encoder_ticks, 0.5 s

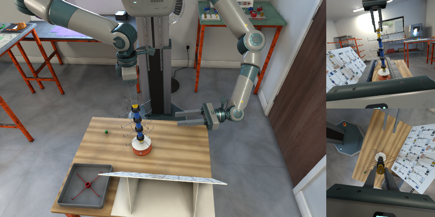R joints 93 20 -107 95 -88 74 155, 603 -47 345, 0 0 -100, 98 17 0, 29. L joints 44 38 -86 58 1 66 -134, 591 137 205, 10 -99 0, -99 -10 0, 44. Torso joints 890. Base. Camera 1227 86 898, -71 -2 -70, 0 100 -3
3108,2270,830,3132,1043,2886,3812,29,2551,2481,1067,2709,2060,2796,523,44,890,0,0,2048

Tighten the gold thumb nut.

3108,2270,831,3130,1043,2886,3947,0,2551,2480,1067,2708,2060,2796,523,44,890,0,0,2048
